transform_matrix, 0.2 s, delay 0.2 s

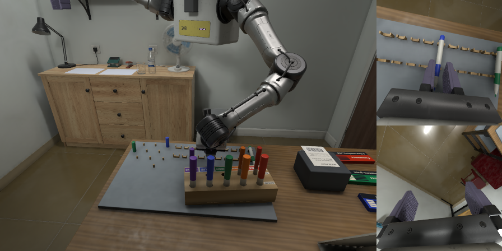R 565 -313 1306, 0 0 -100, 0 100 0, 94. L 401 388 848, -49 -42 -76, -64 77 0, 18. Camera 911 791 1279, -62 -63 -47, -71 70 0
right matrix: -1.000 -0.001 0.001 0.565 -0.001 1.000 -0.001 -0.313 -0.001 -0.001 -1.000 1.306; gripper: 0.094
left matrix: -0.586 -0.642 -0.494 0.401 -0.487 0.767 -0.418 0.388 0.647 -0.004 -0.762 0.848; gripper: 0.018

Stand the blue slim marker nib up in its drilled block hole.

right matrix: -1.000 -0.001 0.001 0.565 -0.001 1.000 0.000 -0.313 -0.001 0.000 -1.000 1.305
left matrix: -0.588 -0.642 -0.492 0.401 -0.490 0.767 -0.415 0.389 0.643 -0.003 -0.766 0.847
